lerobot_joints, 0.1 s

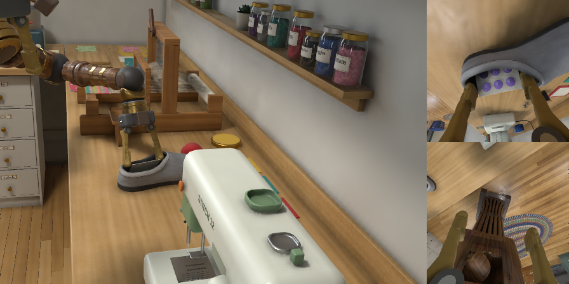R joints 131 12 85 93 129 92 -101, 365 10 394, 0 0 -100, 0 -100 0, 100. L joints 140 125 39 125 73 74 -19, 320 444 72, 37 -20 -91, 48 88 0, 77. Torso joints 385. Camera 980 -471 605, -41 82 -39, 88 48 8
{"right_j1.pos": 130.8, "right_j2.pos": 12.0, "right_j3.pos": 84.5, "right_j4.pos": 92.8, "right_j5.pos": 129.0, "right_j6.pos": 91.8, "right_j7.pos": -100.5, "right_grip.pos": 100, "left_j1.pos": 139.7, "left_j2.pos": 124.6, "left_j3.pos": 39.0, "left_j4.pos": 125.2, "left_j5.pos": 72.8, "left_j6.pos": 74.5, "left_j7.pos": -18.7, "left_grip.pos": 77, "t1.pos": 384.6}

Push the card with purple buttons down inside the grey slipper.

{"right_j1.pos": 130.9, "right_j2.pos": 12.0, "right_j3.pos": 84.6, "right_j4.pos": 92.8, "right_j5.pos": 129.0, "right_j6.pos": 91.8, "right_j7.pos": -100.5, "right_grip.pos": 100, "left_j1.pos": 139.7, "left_j2.pos": 124.6, "left_j3.pos": 38.8, "left_j4.pos": 125.1, "left_j5.pos": 72.7, "left_j6.pos": 74.3, "left_j7.pos": -18.7, "left_grip.pos": 62, "t1.pos": 384.6}
